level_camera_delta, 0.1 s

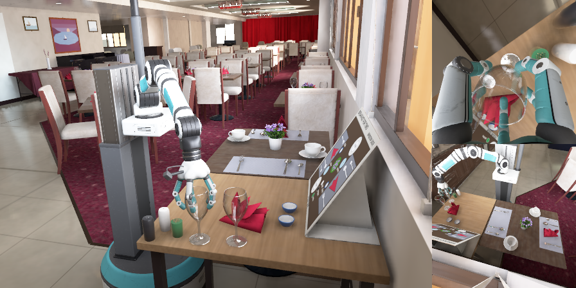R -83 522 1020, 7 98 -16, 26 14 96, 73, tips 0 -47 146, 43 -14 146, 25 35 146, -26 35 146, -43 -14 146. Base. Camera 659, -1 30 95, 100 4 0

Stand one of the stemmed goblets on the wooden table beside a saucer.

R500490501500500500485t500510497i484505495m492488495r509488495l516505496 B500500500
